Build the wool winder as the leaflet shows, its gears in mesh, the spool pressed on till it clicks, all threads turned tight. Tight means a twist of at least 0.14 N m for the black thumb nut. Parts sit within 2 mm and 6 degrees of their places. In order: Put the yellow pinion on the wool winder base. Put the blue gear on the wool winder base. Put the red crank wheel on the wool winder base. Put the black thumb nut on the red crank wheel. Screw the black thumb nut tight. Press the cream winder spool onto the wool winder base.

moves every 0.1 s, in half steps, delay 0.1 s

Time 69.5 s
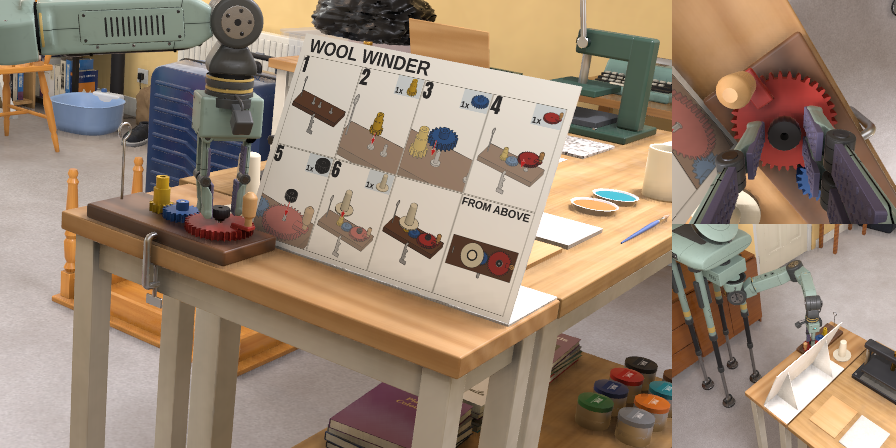C516 R471597589500600500416500446031e386547559

R498498501500388500500e501480493
R500500500500388500500e498500501
R500502500500388500500
R500502500500388500500e498504501
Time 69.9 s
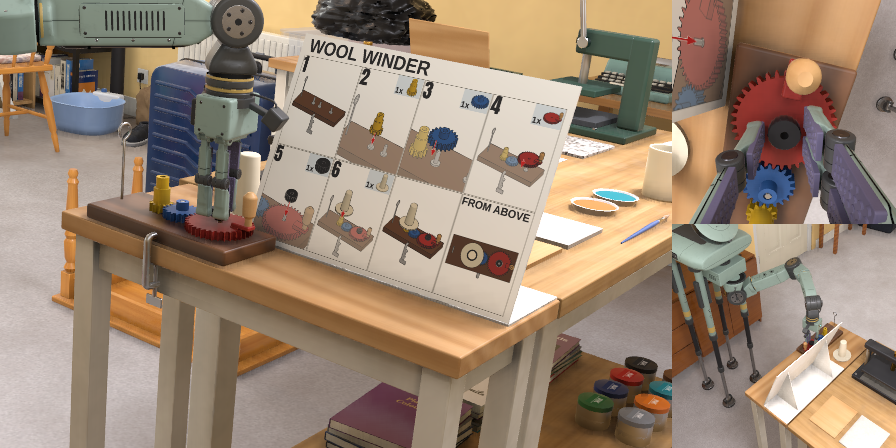C516 R471597589500600500479500402031e386545559

R500500500500384500500e500502500
R500500500500384500500
R500500500500384500500e500500500
R500498500500386500500e501504502
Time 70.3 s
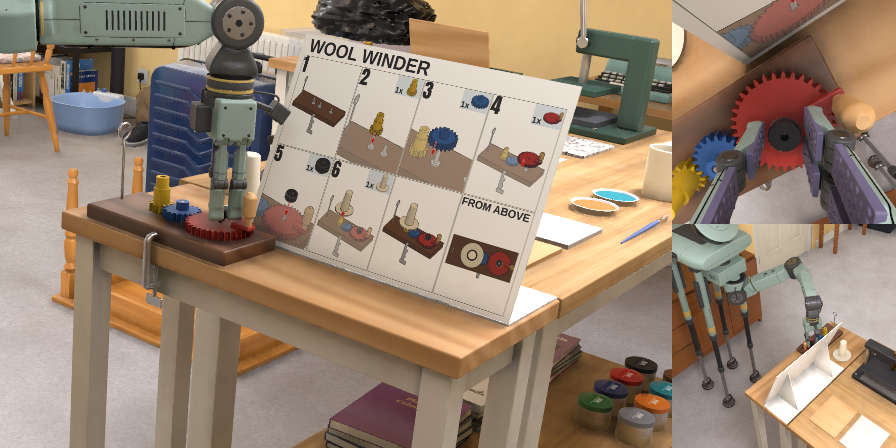C516 R471597589500600500557500418031e386544558

R500500500500388500500e501504502
R500500500500386500500e501502502
R499500498500386500500
R500500500500384500500e501502502
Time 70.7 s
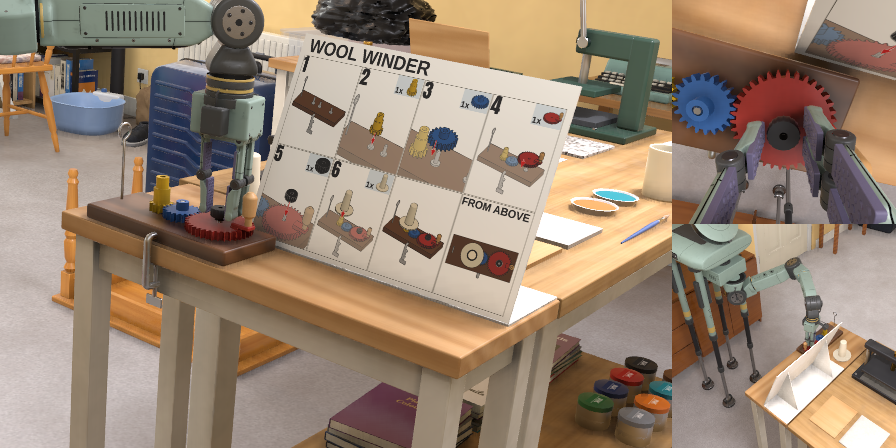C516 R471597589500600500599500484031e386544558

R500500500500384500500e501504502
R500500500500386500500
R500500500500386500500e500502500
R500498500500386500500
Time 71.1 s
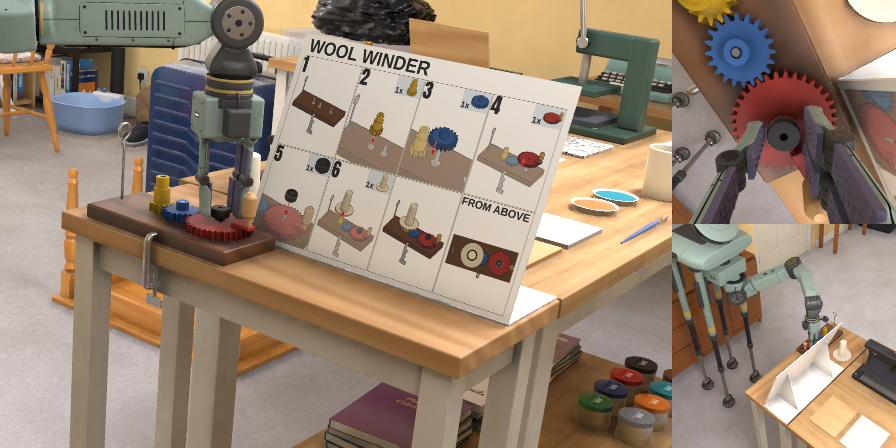C516 R471597589500600500580500560031e386544558

R500500500500386500500e501492497
R500500500500386500500
R500500500500408500500
R500500500500450500500
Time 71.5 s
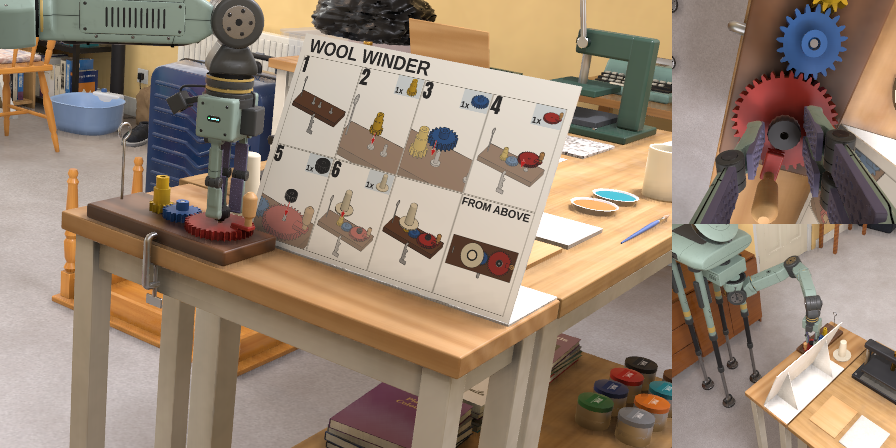C516 R471597589500600500517500599031e386541557

R500500500
hold
R500500500500502500469
hold
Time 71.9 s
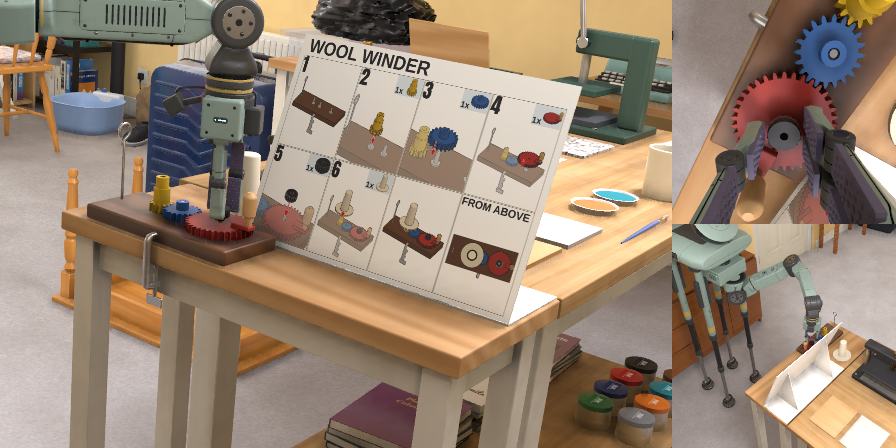C516 R471597589500600500510500599030e386541557

hold
hold
hold
hold
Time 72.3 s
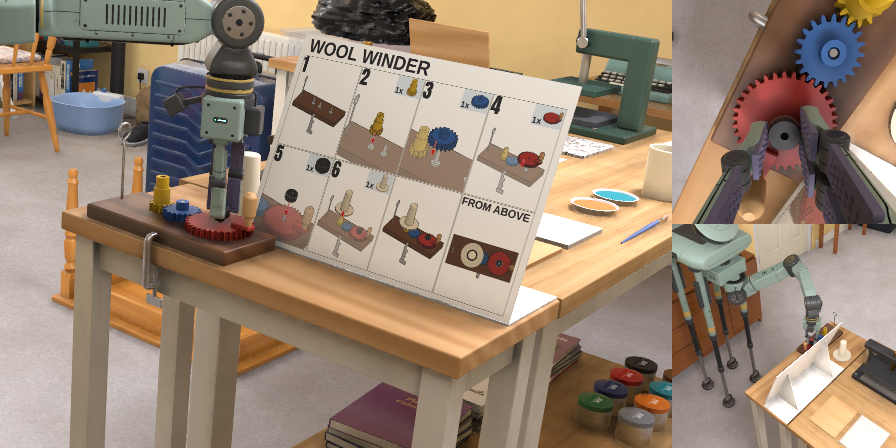C516 R471597589500600500511500599025e386541557

R501500502500524500500
R501500502500566500500
R501500502500600500500
R501500502500612500500
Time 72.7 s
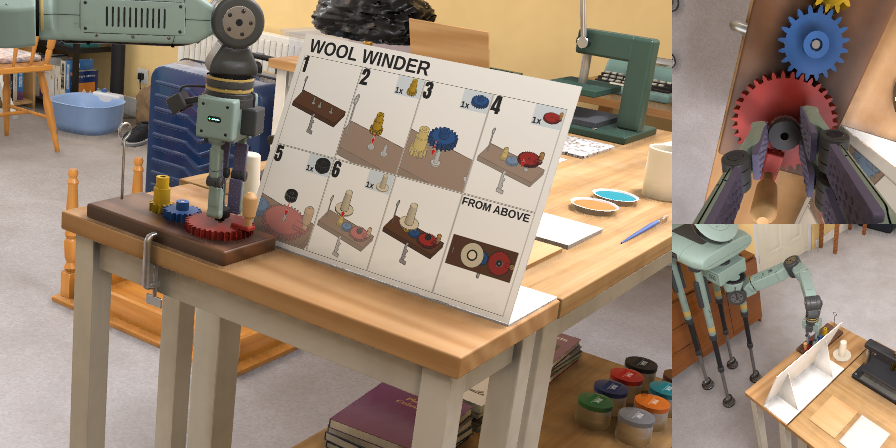C516 R471597589500600500548500588025e386543558

R501500502500614500500
R501500502500616500500
R501500502500618500500
R501500502500618500500
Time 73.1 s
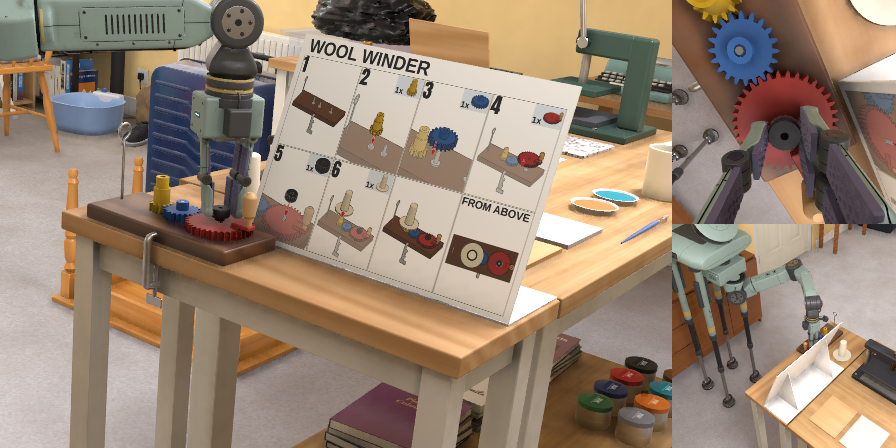C516 R470597589500600500596500527025e386549560

R501500502500616500500e502532510
R500500500500614500500
R500500500500616500500
R502500499500616500500
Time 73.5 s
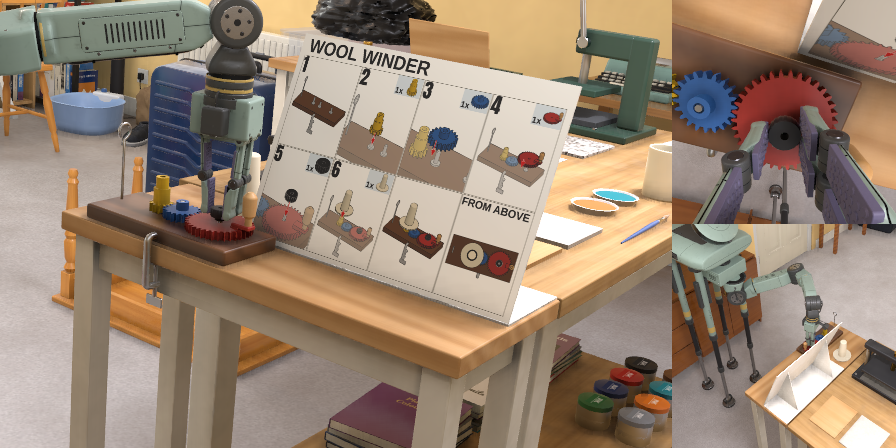C516 R470597589500600500585500448025e386554562

R502500499500614500500e503500501
R502500499500614500500e499492498
R500500500500616500500
R500500500500614500500
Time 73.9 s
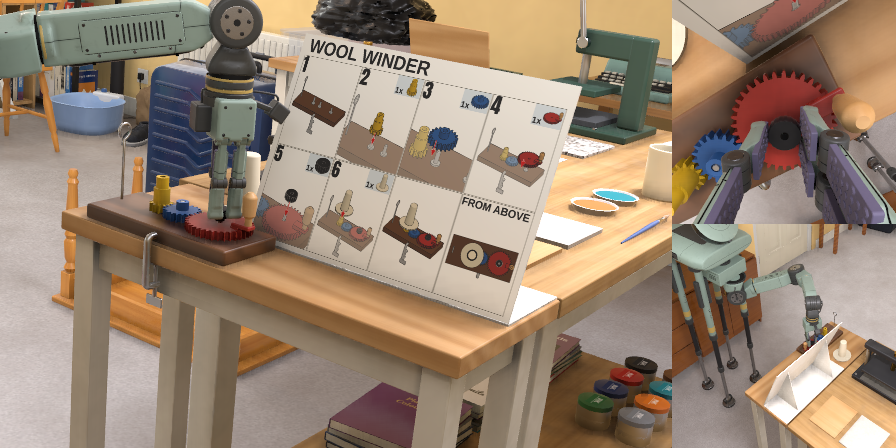C516 R471597589500600500522500402025e386555562

R500500500500616500500e499496498
R500500500500614500500
R500500500500614500500
R500500500500614500500e498504501
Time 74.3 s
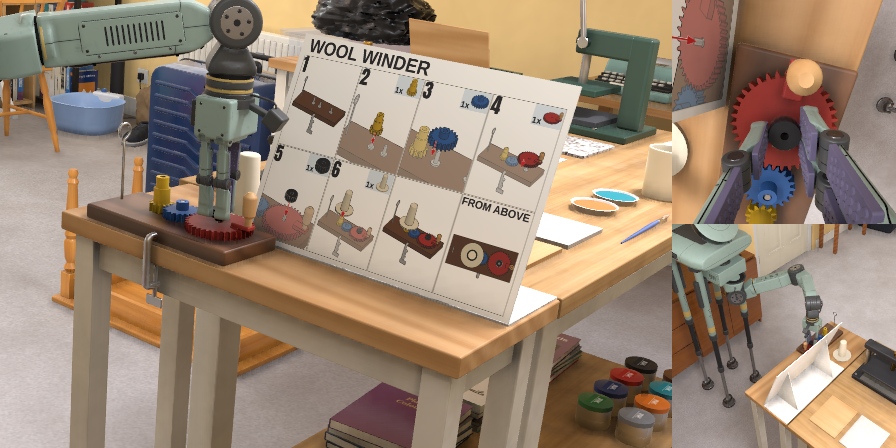C516 R471597589500600500444500417025e386556562

R500500500500614500500e498486496
R500500500500614500500
R500500500500616500500
R500500500500614500500e499496498
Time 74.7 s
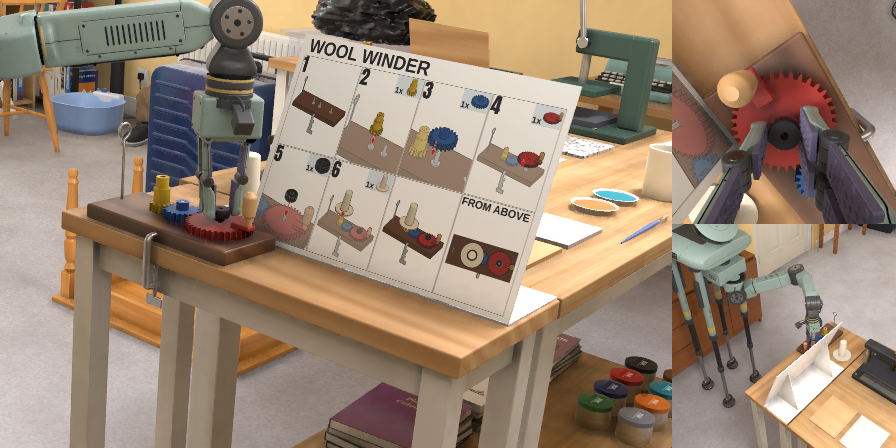C516 R471597589500600500401500483025e386556562

R500500500500614500500
R500500500500614500500e500500500
R500500500500616500500
R500500500500616500500
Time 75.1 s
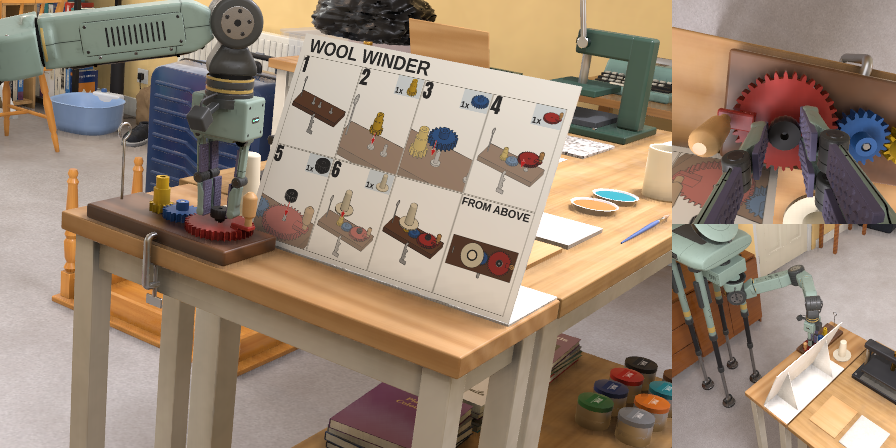C516 R471597589500600500420500560025e387556562

R500500500500590500500
R500500500500548500500
hold
hold
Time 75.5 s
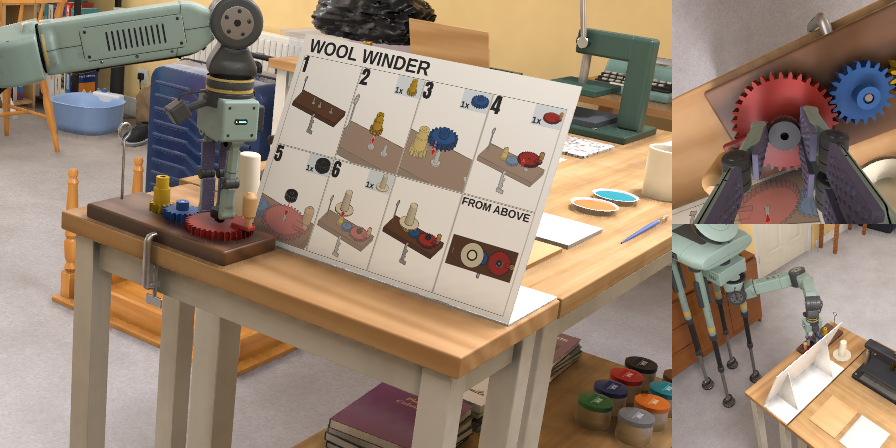C516 R471597589500600500450500587025e387558563

hold
R500500500500500500510
R500500500500500500507
hold
hold
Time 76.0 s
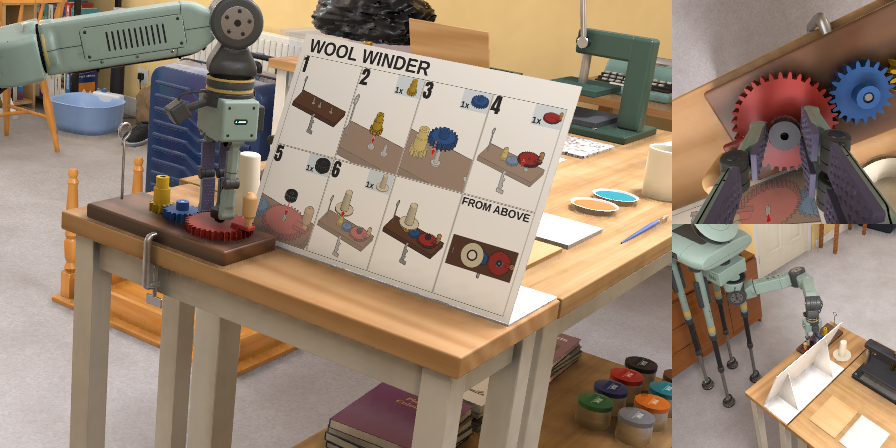C516 R471597589500600500450500587032e387558563

R500500500500476500500
R500500500500432500500
R500500500500398500500
R500500500500386500500
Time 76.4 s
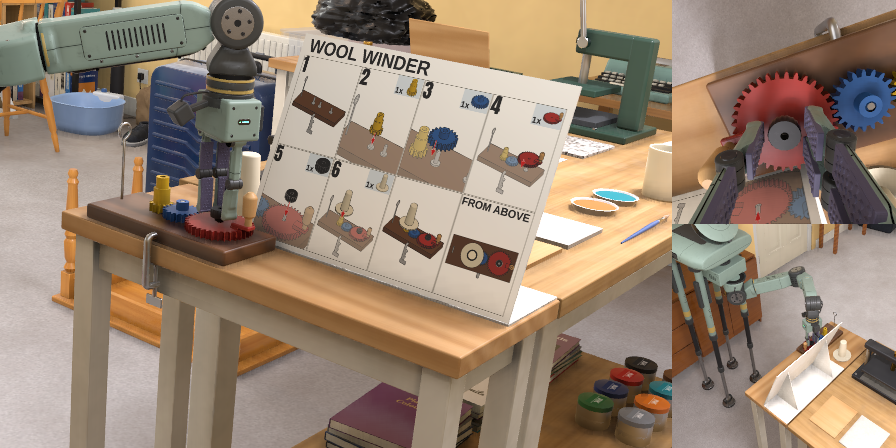C516 R471597589500600500427500568032e387556562

R500500500500388500500
R500498500500384500500
R500498500500384500500
R498500501500386500500
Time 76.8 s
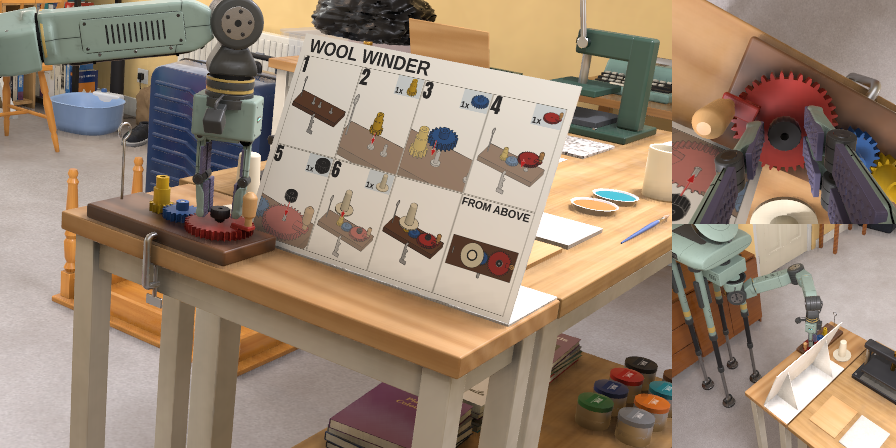C516 R471597588500600500400500494032e386552561

R498500501500386500500
R500500500500388500500
R500500500500386500500
R500500500500386500500
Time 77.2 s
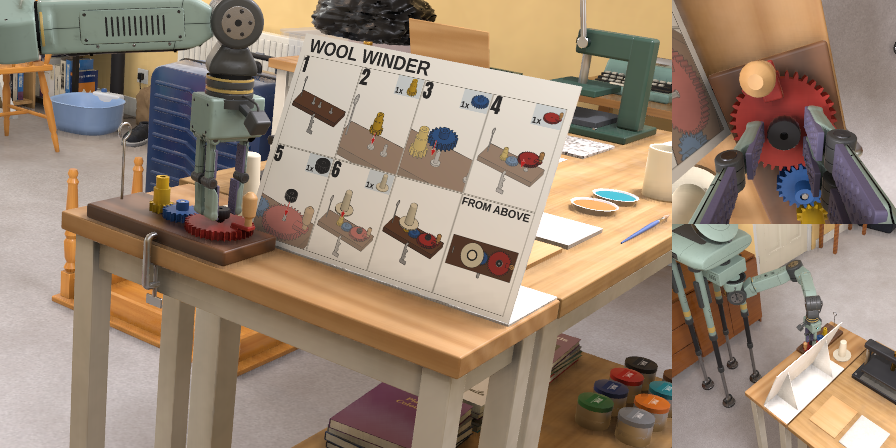C516 R471597589500600500435500424032e386547559

R500500500500386500500e498492496
R500500500502384499500
R500500500500386500500e500500500
R500498500500386500500e501506502
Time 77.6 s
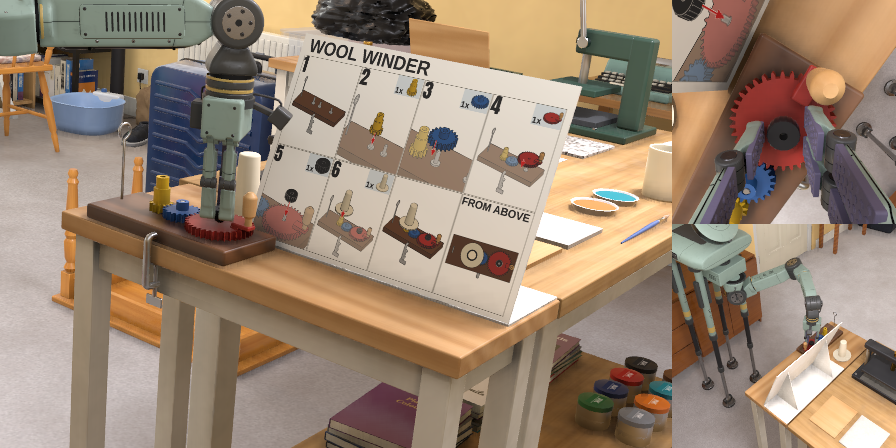C516 R471597589500600500510500400032e386544558

R500500500500384500500
R501502502500384500500e501504502
R500500500500386500500e499504503
R500500500500386500500
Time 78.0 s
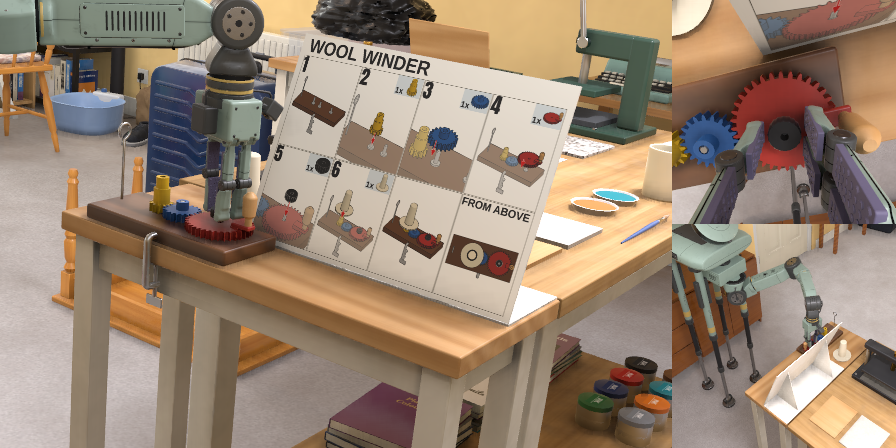C516 R471597589500600500579500438032e386546559

R500500500500386500500e500502500
R500498500500386500500
R500500500500386500500e501504502
R500500500500384500500e501502502
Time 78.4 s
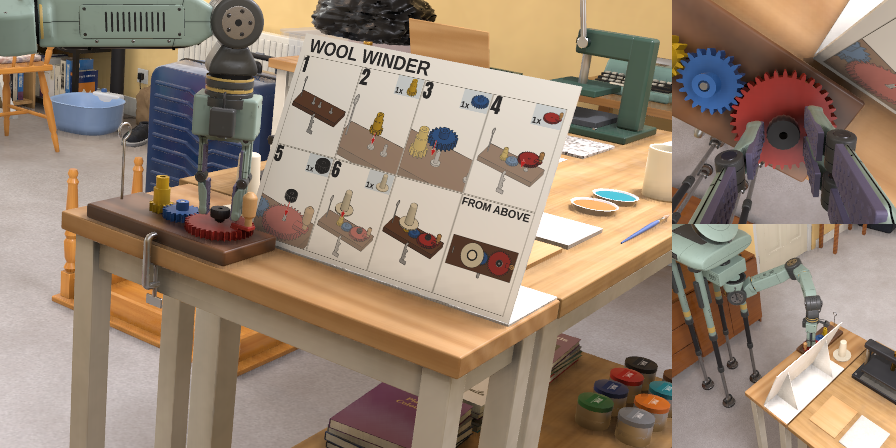C516 R471597589500600500599500514032e386545558

R499500498500384500500
R500502500500386500500e501504502
R500500500500388500500e502506504
R500500500500384500500
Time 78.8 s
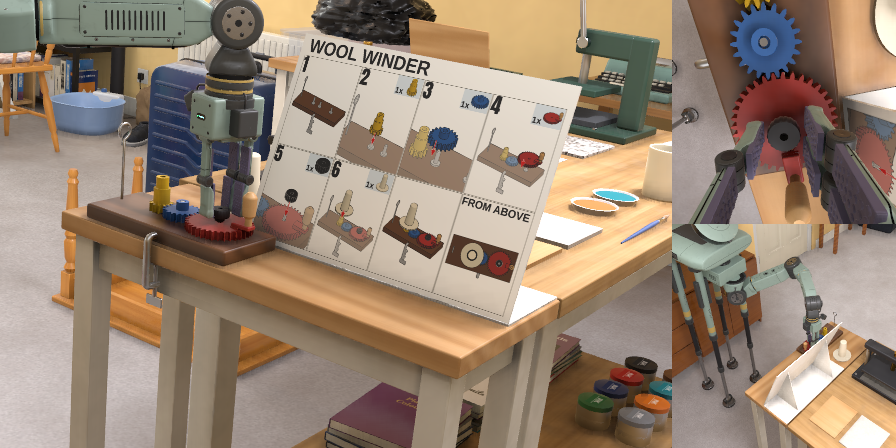C516 R471597589500600500558500582032e386546559

R500500500500410500500
R500498500500454500500
hold
hold
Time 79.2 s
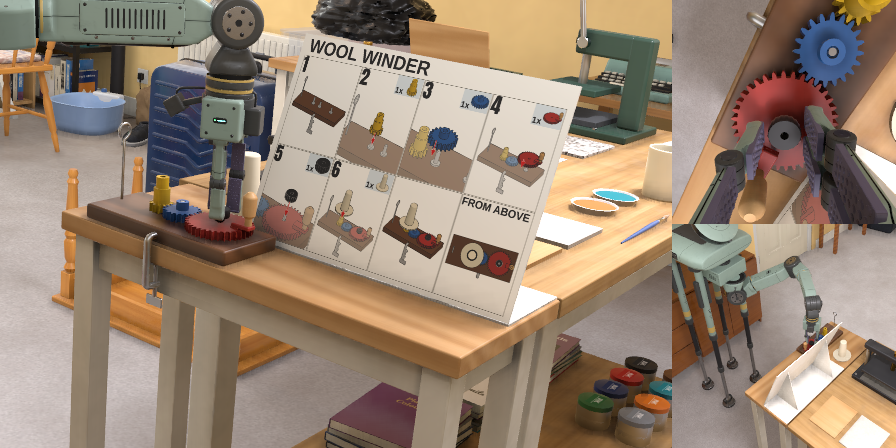C516 R471597589500600500510500599032e386543558

R500500500500500500468
hold
hold
hold
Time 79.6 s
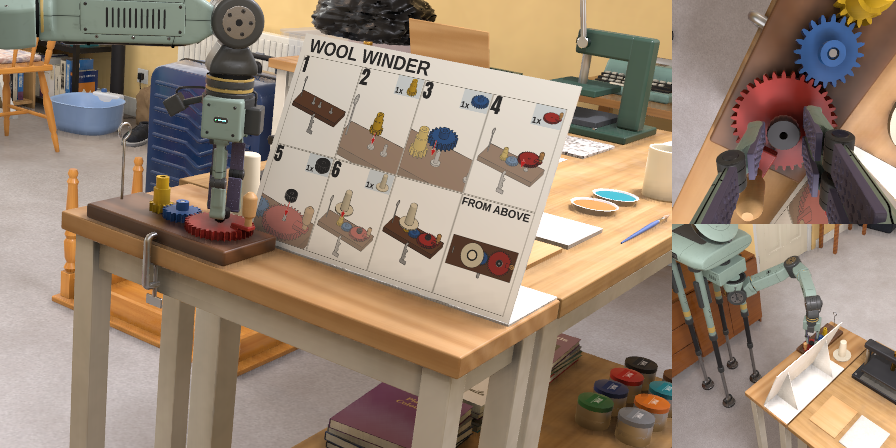C516 R471597589500600500510500599026e386543558

hold
hold
R501500502500524500500
R501502502500568500500
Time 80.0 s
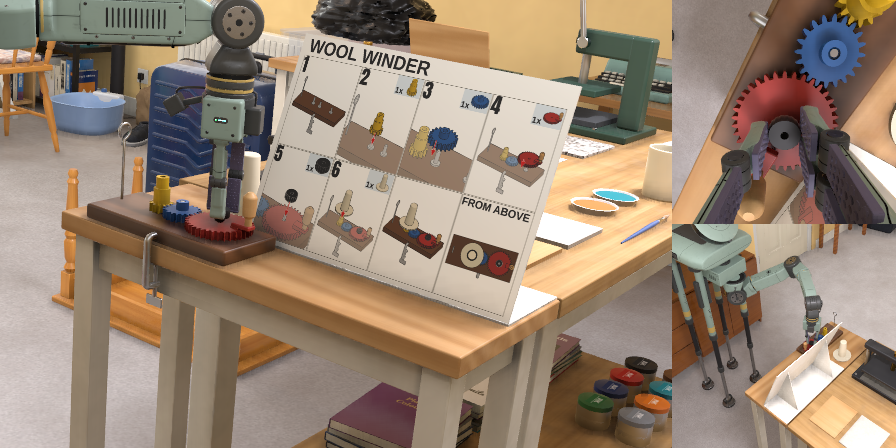C516 R471597589500600500511500599025e386543558

R501502502500602500500
R501500502500616500500e499536513
R501500502500616500500
R501500502500616500500
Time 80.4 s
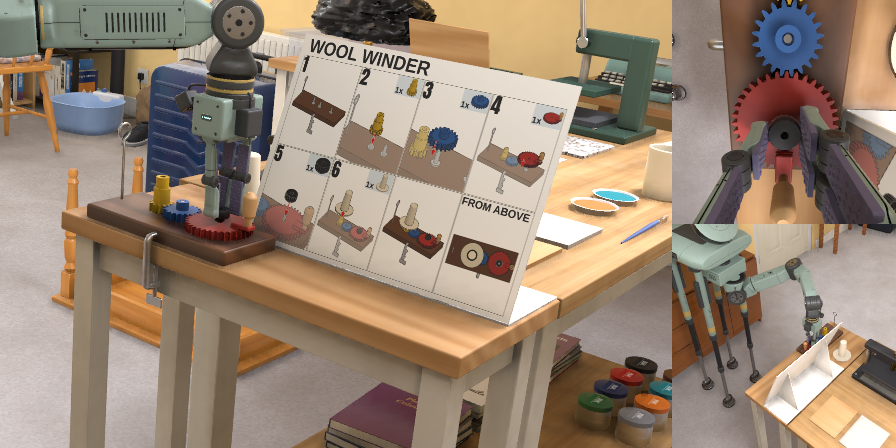C516 R471597589500600500572500570025e386549560

R501502502500614500500
R501502502500614500500
R501502502500616500500
R501502502500616500500
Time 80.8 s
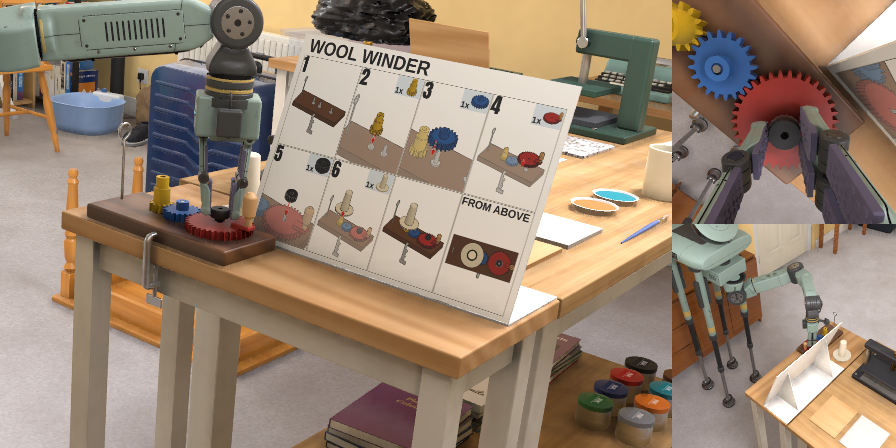C516 R470597589500600500600500497025e386553562

R501500502500618500500e502512504
R502502499500618500500e500500500
R502502499500616500500
R502500499500616500500
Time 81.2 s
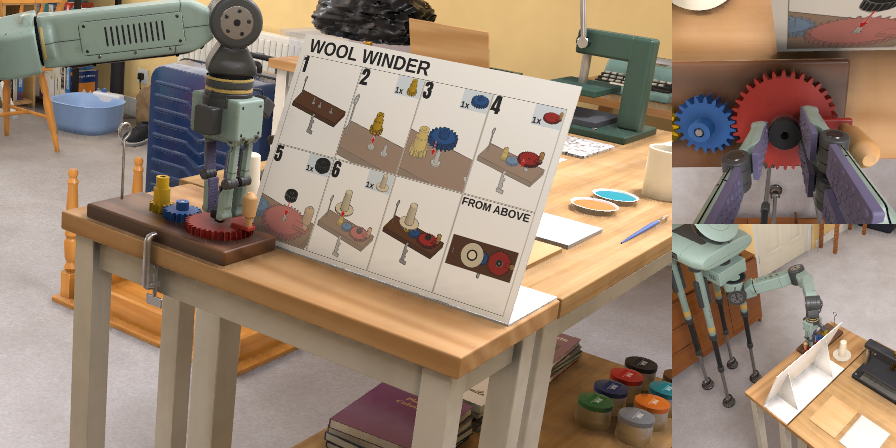C516 R470597589500600500567500425025e386555562

R500500500500616500500e499496498
R500500500500614500500e498488496
R500502500500614500500
R500502500500616500500
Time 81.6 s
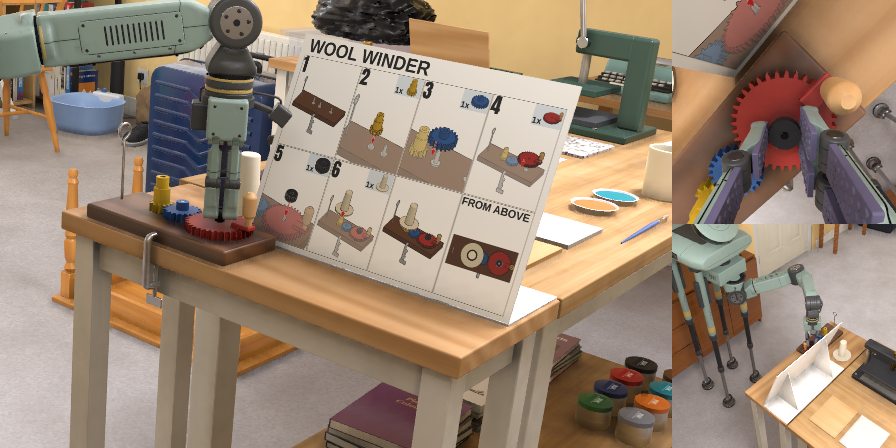C516 R471597589500600500492500400025e386555562

R502502499500616500500e499494498
R500500500500614500500
R500502500500614500500
R500500500500614500500e498506501
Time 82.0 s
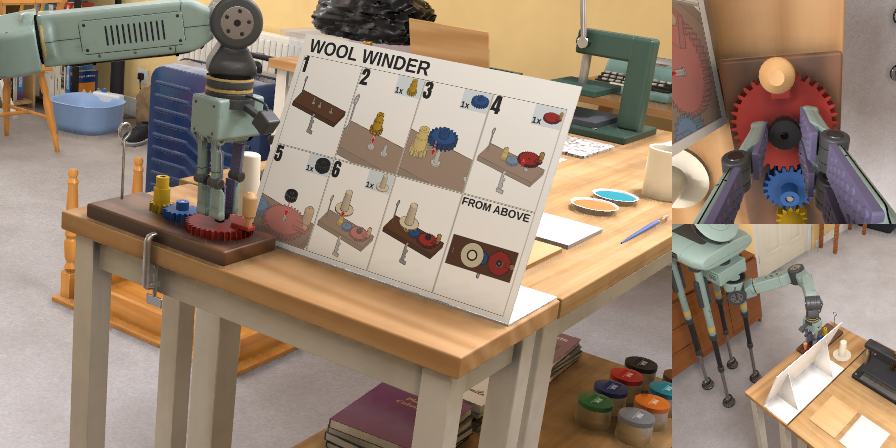C516 R471597589500600500422500437025e386556562

R500502500500616500500e498488496
R500502500500614500500
R500502500500614500500
R500500500500614500500e497498499
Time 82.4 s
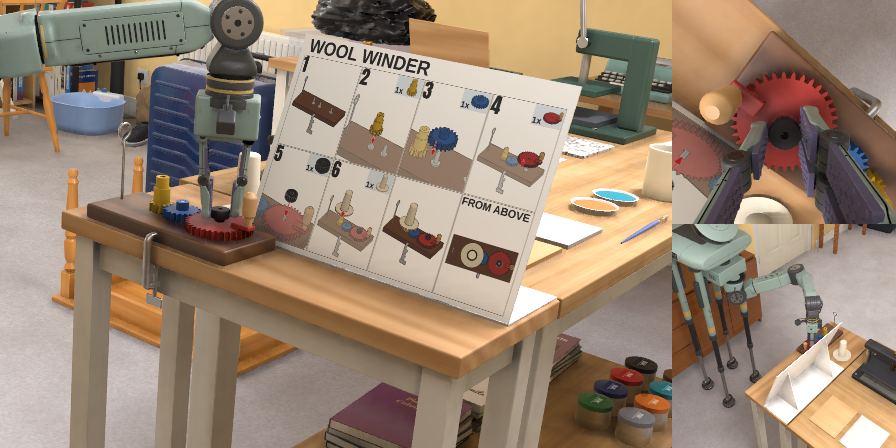C516 R471597589500600500401500513025e387556562

R500500500500614500500e498488496
R500502500500616500500
R500502500500590500500
R500500500500548500500
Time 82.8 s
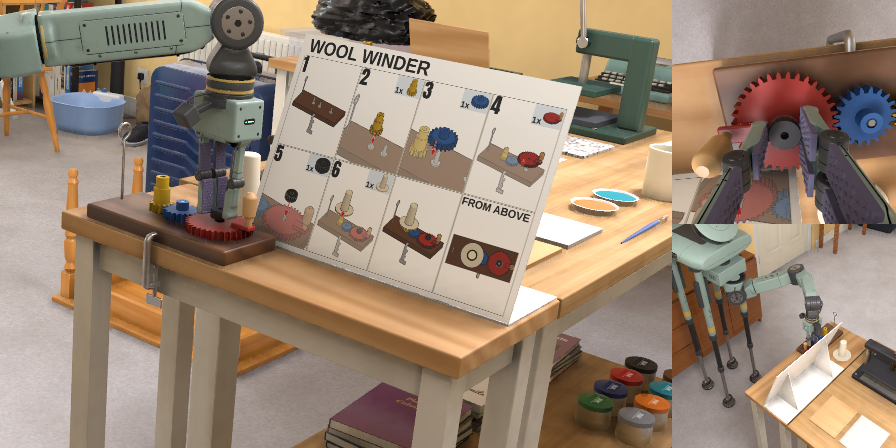C516 R471597589500600500440500580025e387556562

hold
hold
hold
R500500500500500500510
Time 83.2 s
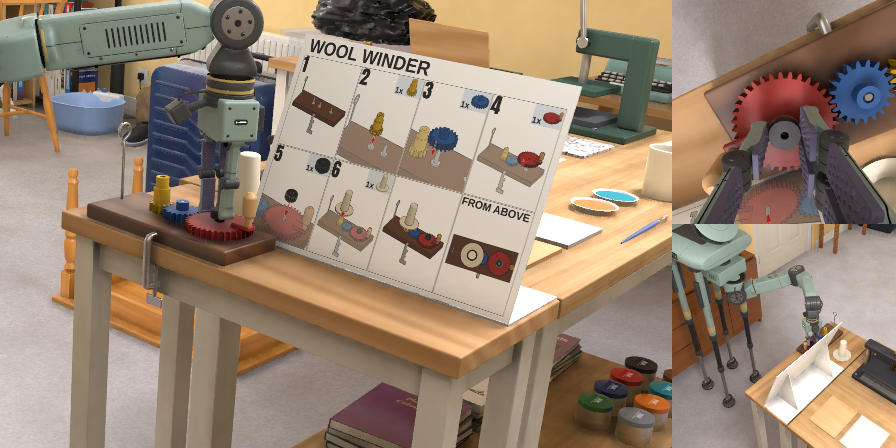C516 R471597589500600500450500587025e387556562

R500500500500500500507
hold
hold
R500500500500476500500
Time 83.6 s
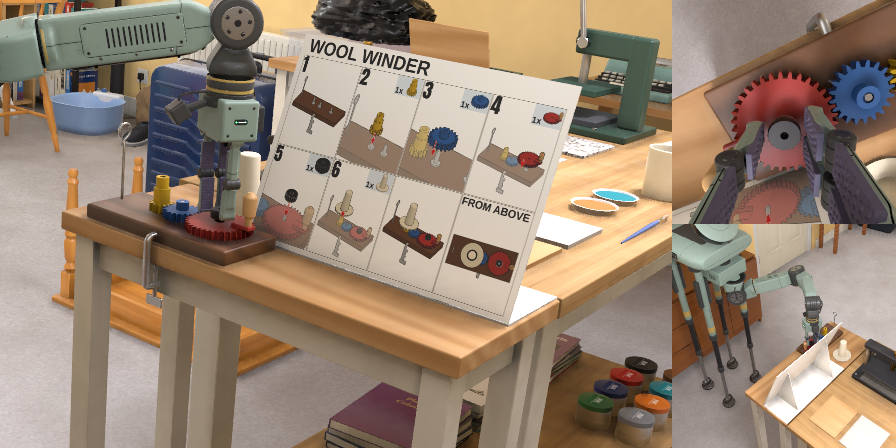C516 R471597589500600500450500587032e387556562

R500500500500432500500
R498500501500398500500
R500500500500388500500
R500500500500384500500
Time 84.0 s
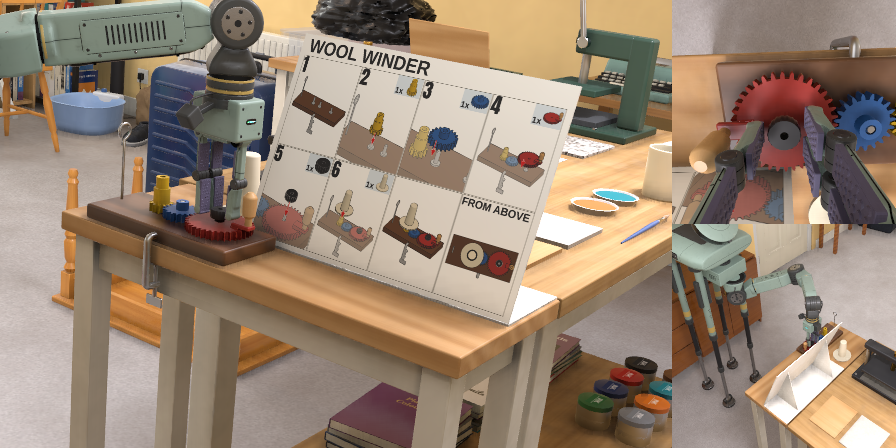C516 R471597589500600500410500544032e386553561

R501500502500384500500
R498500501499386498500
R500500500502388499500
R500500500500386500500
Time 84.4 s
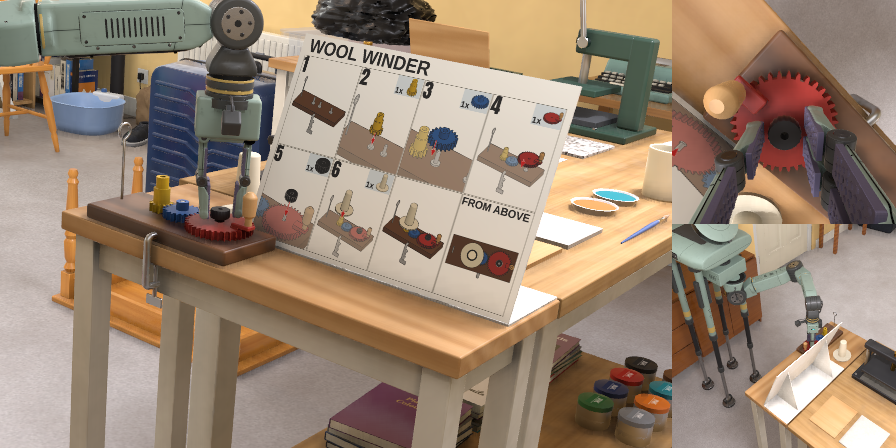C516 R470598589500600500406500465032e386548560

R502498499500384500500
R498500501500384500500e498490496
R500500500500386500500
R500500500500386500500e499498498
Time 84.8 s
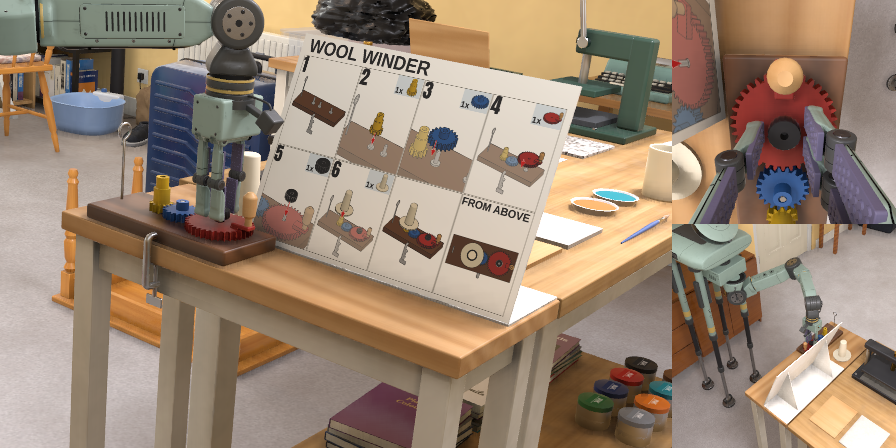C516 R471597589500600500460500408032e386545559

R500500500500384500500e498504501
R500500500500386500500
R500500500500384500500e498504501
R500498500500388500500e498504501
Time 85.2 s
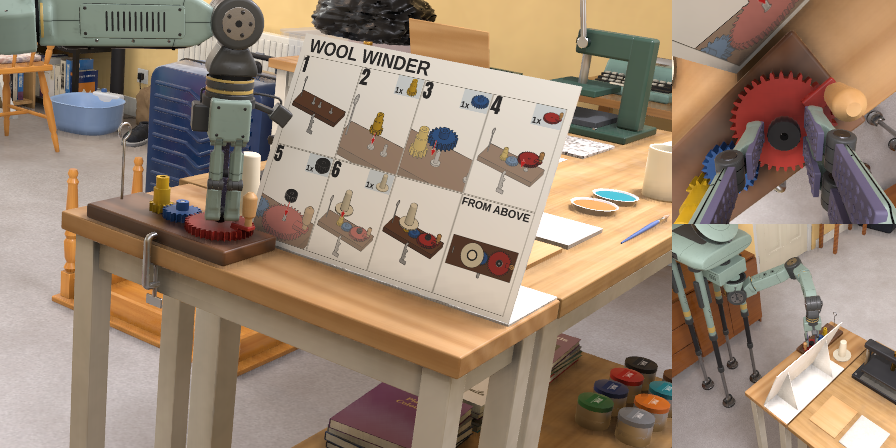C516 R471597589500600500540500408032e386545558

R500500500500386500500
R500500500500386500500e500500500
R500500500500386500500e501504502
R500502500500386500500e501504502
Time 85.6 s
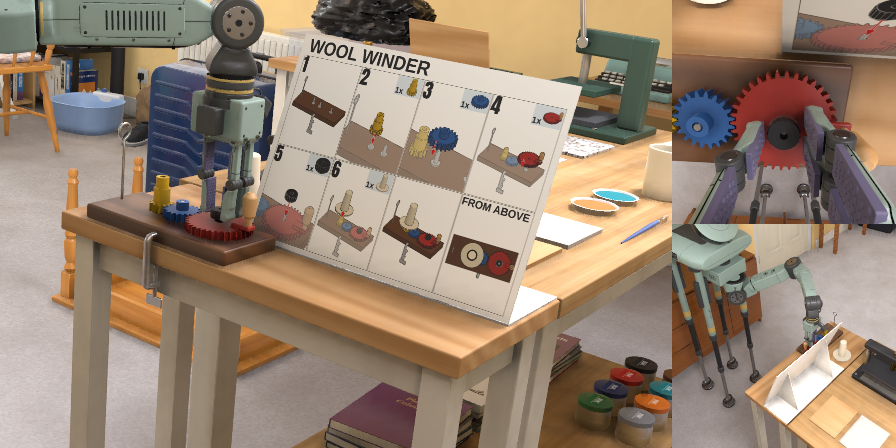C516 R471597589500600500594500465032e386545559

R500500500500388500500e501504502
R500500500500386500500
R500500500500386500500e501502502
R500500500500384500500e501502502
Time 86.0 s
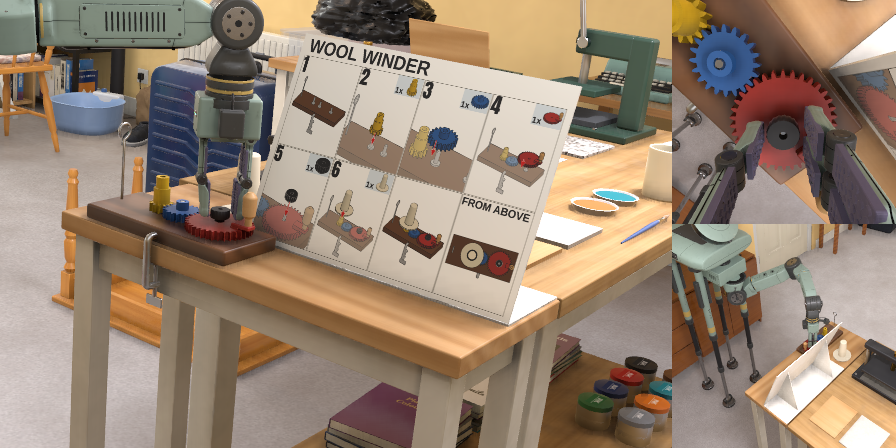C516 R471597589500600500590500544032e386545558

R500500500500386500500
R498500501500386500500e500502500
R500498500500386500500
R500500500500410500500e500500500
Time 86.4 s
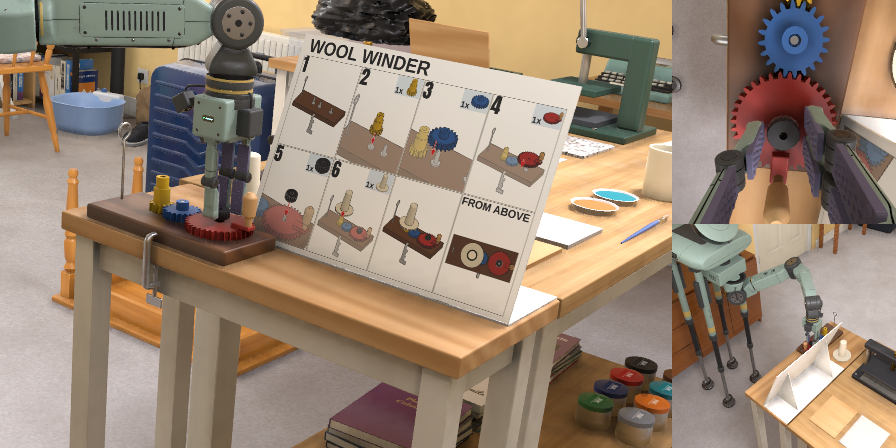C516 R471597589500600500531500595032e386545558

R500500500500454500500
hold
hold
R500500500500500500468
hold
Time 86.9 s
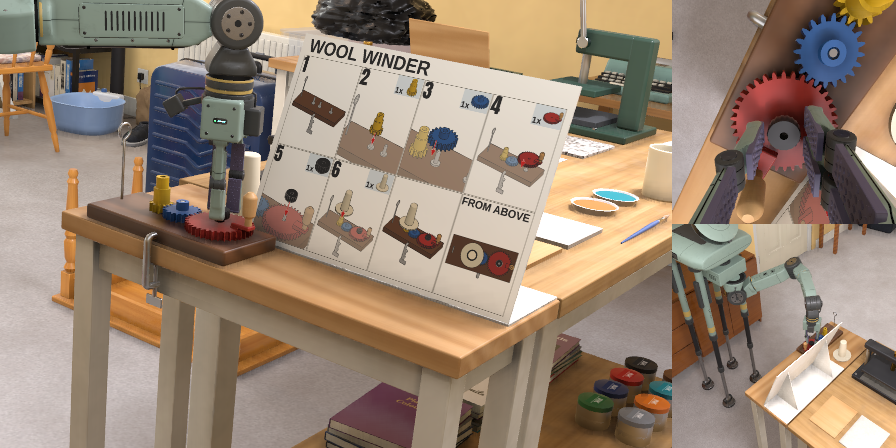C516 R471597589500600500511500599032e386544558

hold
hold
hold
hold
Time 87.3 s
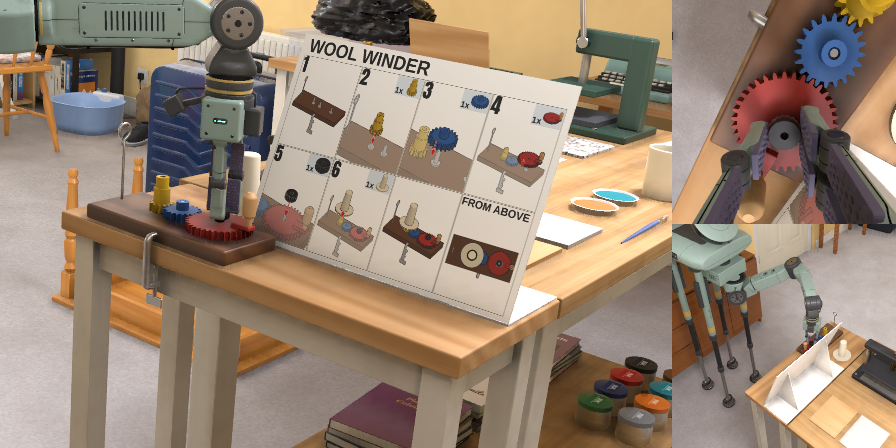C516 R471597589500600500511500599025e386544558

hold
hold
R501500502500522500500
R501500502500564500500
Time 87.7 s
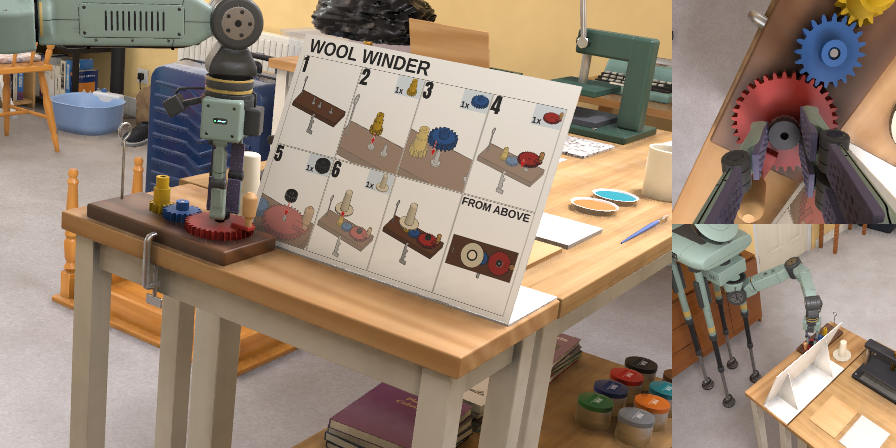C516 R471597589500600500512500599025e386545558

R501500502500596500500
R501500502500610500500
R501500502500608500500
R501500502500608500500
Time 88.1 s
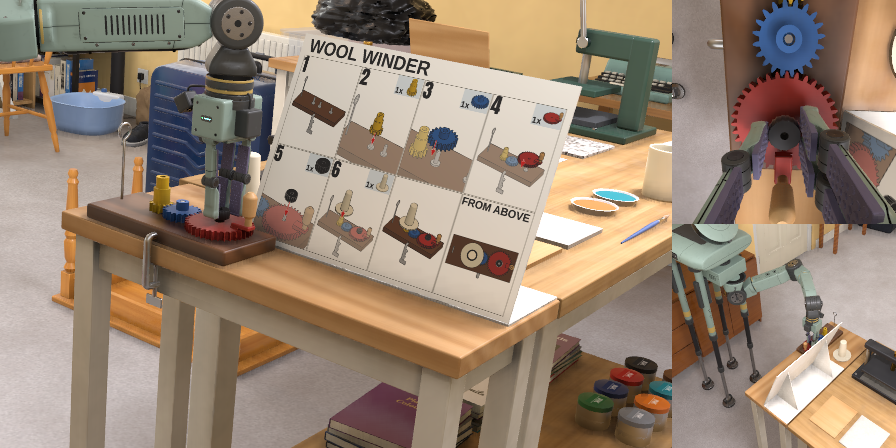C516 R471597589500600500569500572025e386549560

R501500502500610500500
R501500502500612500500
R500500500500610500500
R500500500500612500500
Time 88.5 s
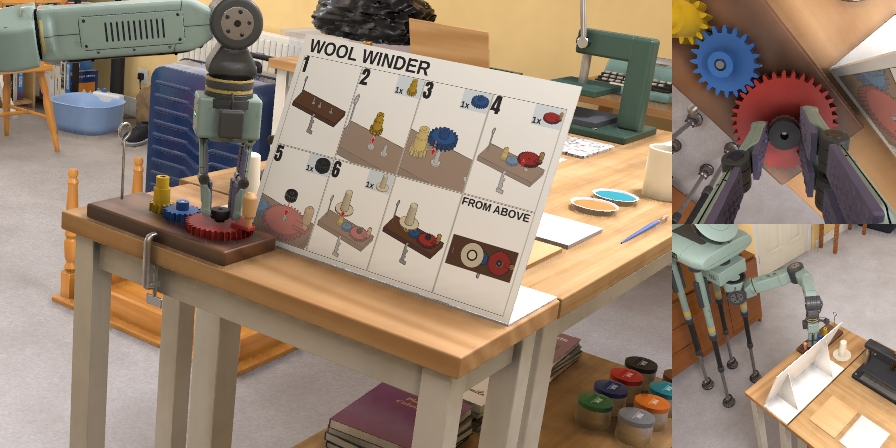C516 R470597589500600500600500504025e386553562

R500500500500610500500
R500500500500610500500e500500500
R500500500500608500500
R500500500500610500500
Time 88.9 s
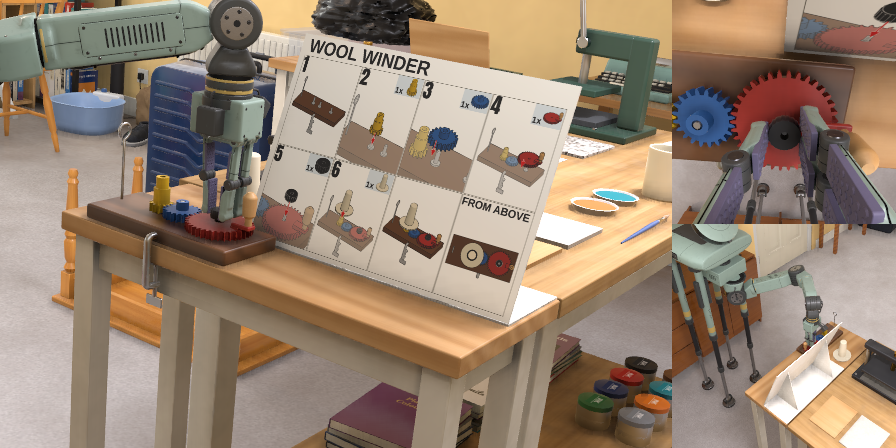C516 R470597589500600500575500433025e386555562

R500500500500610500500e500502500
R500500500500610500500e498488496
R500500500500610500500
R500500500500608500500
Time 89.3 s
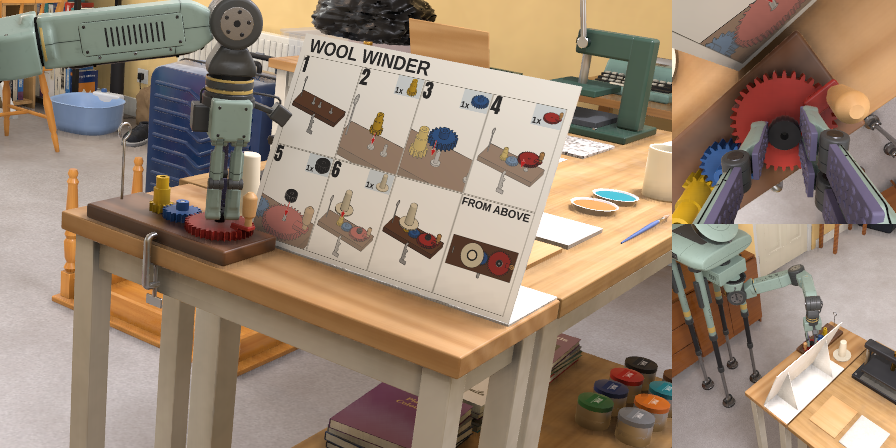C516 R471597589500600500507500400025e386555562

R500500500500610500500e498506501
R500500500500608500500e498488496
R500500500500608500500
R500500500500612500500
